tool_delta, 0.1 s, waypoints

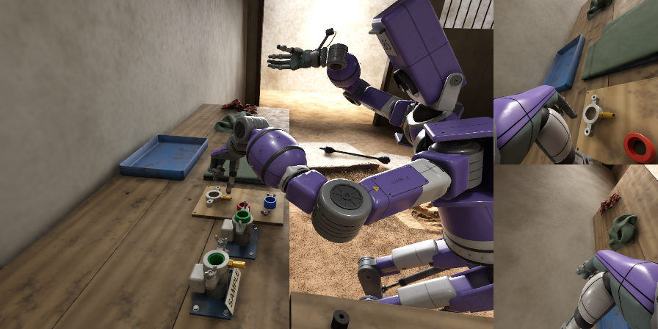R 107 67 1109, -98 -15 -12, -17 39 91, 96, tips 15 -12 123, 21 106 124, 4 106 125, -13 107 122. L -63 412 735, -19 97 -12, 53 0 -85, 46, tips 15 -5 124, 15 -88 126, 6 -44 73, -10 -40 65. Base. Camera 520, 1 43 90, 100 -3 0

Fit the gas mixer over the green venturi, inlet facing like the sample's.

R500500500500500500500 L510449522500516498501t499501500i500500500m500500500r500500500 B500499500
